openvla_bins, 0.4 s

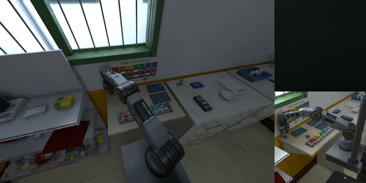R -241 -12 837, 1 69 72, 97 -18 16, 55. Base. Camera 649, 0 -69 -72

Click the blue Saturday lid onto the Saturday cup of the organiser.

128 138 139 128 128 128 149 128 128 128
